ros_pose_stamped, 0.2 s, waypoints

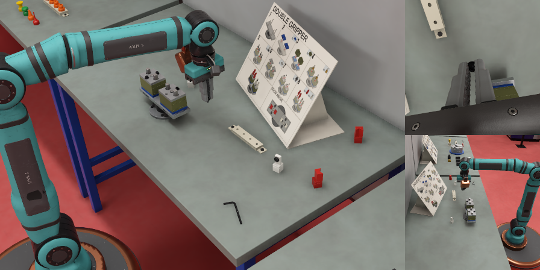R 601 -116 142, 0 -1 -100, -100 -3 0, 8. Base. Camera -164 -1333 1119, 41 67 -62, 82 -57 -8
pose: {position: {x: 0.6005, y: -0.1156, z: 0.1423}, orientation: {x: 0.719, y: -0.695, z: 0.003, w: 0.000}}
gripper: {position: 0.0084}
base: {forward: 0.0000, left: 0.0000, turn_left: 0.000}

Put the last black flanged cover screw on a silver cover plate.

pose: {position: {x: 0.5762, y: -0.0615, z: 0.1592}, orientation: {x: 0.881, y: -0.474, z: 0.000, w: 0.000}}
gripper: {position: 0.0000}
base: {forward: 0.0001, left: 0.0002, turn_left: 0.000}
